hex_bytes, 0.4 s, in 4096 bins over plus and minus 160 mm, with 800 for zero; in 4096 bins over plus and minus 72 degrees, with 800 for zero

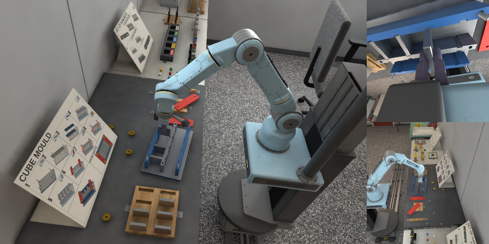R -4 819 750, 0 100 0, 21 0 98, 9. Base. Camera 928, 7 71 70, 100 -10 0

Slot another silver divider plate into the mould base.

800802830800800800FE4800800800
